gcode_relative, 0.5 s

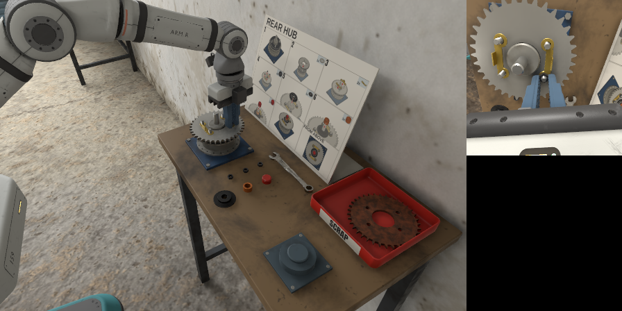R 741 106 95, -1 0 -100, 95 31 -1, 12. Base. Camera 498 -594 605, 25 72 -65, 93 -36 -4

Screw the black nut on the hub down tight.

G91 G1 X-1.8 Y0.2 Z0.0 A-0.2 B-0.3 C-25.5 S27.3
